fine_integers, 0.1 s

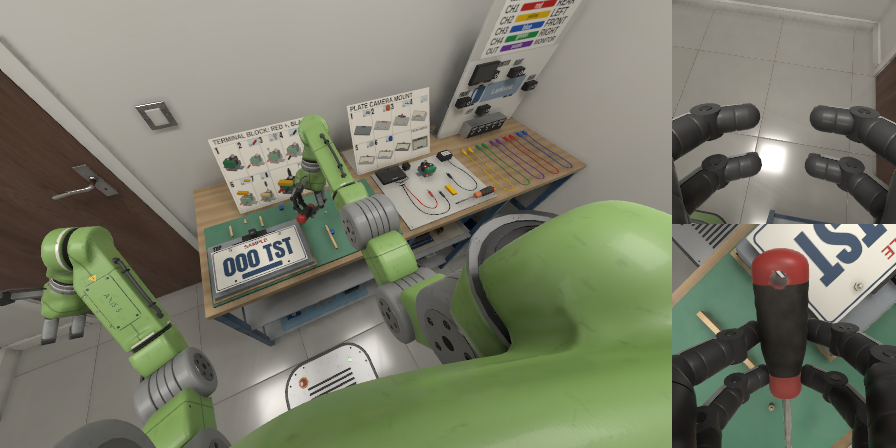R 568 -125 162, -22 24 -94, 66 75 4, 25, tips 18 -20 146, 18 20 147, -18 18 145, -18 -17 147. L 435 500 216, -10 70 -71, 99 15 0, 30, tips 18 23 130, 18 -23 131, -18 -23 130, -18 23 130. Base. Camera 101 -27 758, 52 -22 -82, -39 -92 0
56783,-12495,16230,-9990,-26555,-2217,2476,1798,-2028,14635,1842,2048,14651,-1842,1768,14533,-1842,-1665,14660,43533,49950,21615,-16102,-18704,-6684,2973,1842,2295,13032,1842,-2278,13069,-1842,-2268,13036,-1842,2266,13047,0,0,0

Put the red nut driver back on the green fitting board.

54667,-16719,13624,-6651,-28690,-1222,993,1857,733,13262,1942,-1847,12552,-1742,-1830,12535,-1742,1937,12559,43534,49931,21628,-16103,-18698,-6694,2991,1842,2289,13033,1842,-2313,13002,-1842,-2277,13028,-1842,2261,13037,4,4,1
